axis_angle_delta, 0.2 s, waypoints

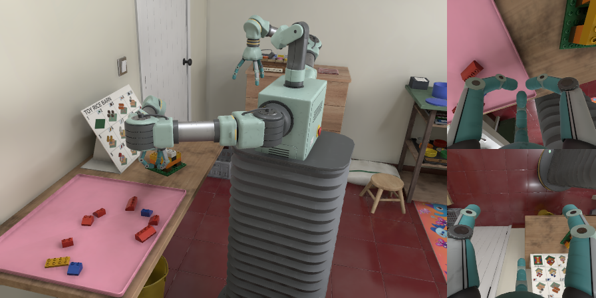R 327 -428 331, 0 0 -100, 35 94 0, 142, tips 0 -82 147, 71 41 147, -71 41 147. L 480 169 100, 1 0 -100, 28 -96 0, 16, tips 0 16 133, 13 -8 132, -14 -8 132. Base. Camera -251 1229 777, 36 -83 -42, -91 -41 3

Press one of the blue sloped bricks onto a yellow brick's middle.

right position: 0.0 -0.1 0.0; rotation: -0.35 0.68 0.64 0.2
left position: -5.3 11.9 -2.0; rotation: 0.00 0.01 1.00 18.3; gripper: 1.7; thumb: 0.0 0.0 0.0; index: 0.0 0.0 0.0; middle: -0.1 0.0 0.0
base: -0.1 -0.1 0.0
